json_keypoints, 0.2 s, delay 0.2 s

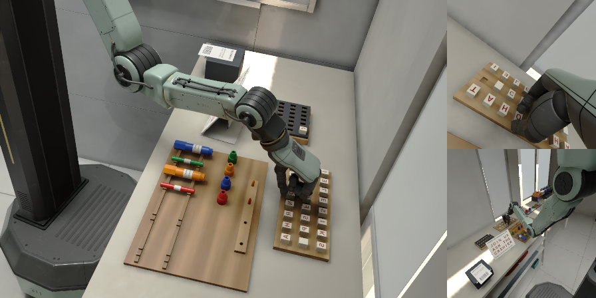R 740 -102 36, 0 0 -100, 99 13 0, 4, tips 20 40 148, 21 73 150, 8 53 85, -14 49 75. Base. Camera 767 -869 805, -20 72 -67, 93 36 11
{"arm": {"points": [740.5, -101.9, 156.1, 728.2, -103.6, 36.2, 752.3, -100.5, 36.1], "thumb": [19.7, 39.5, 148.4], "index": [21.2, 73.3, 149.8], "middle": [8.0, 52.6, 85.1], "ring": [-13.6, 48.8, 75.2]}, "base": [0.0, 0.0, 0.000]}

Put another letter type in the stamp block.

{"arm": {"points": [740.2, -97.8, 188.1, 730.1, -99.3, 68.1, 749.9, -96.8, 68.1], "thumb": [20.7, 52.3, 145.4], "index": [22.9, 62.5, 146.3], "middle": [8.1, 52.7, 79.1], "ring": [-13.6, 49.9, 70.8]}}
